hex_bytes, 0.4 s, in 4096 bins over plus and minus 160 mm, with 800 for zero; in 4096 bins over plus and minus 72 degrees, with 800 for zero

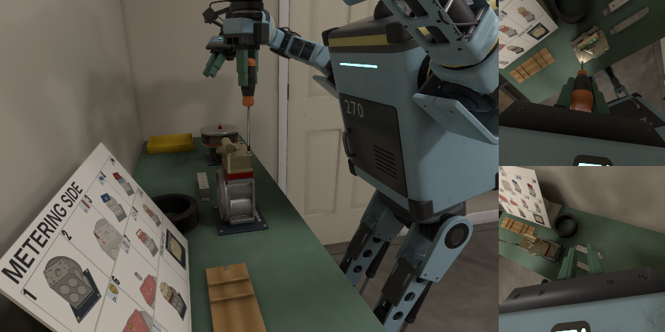R -123 63 1013, -46 76 -45, -70 0 71, 20. L -5 63 724, -1 100 0, 52 0 85, 29. Base. Camera 1276, -1 35 94, 100 3 0

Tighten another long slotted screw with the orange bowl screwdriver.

800800800800800800D2880B8068027FF7FED41E61800800800
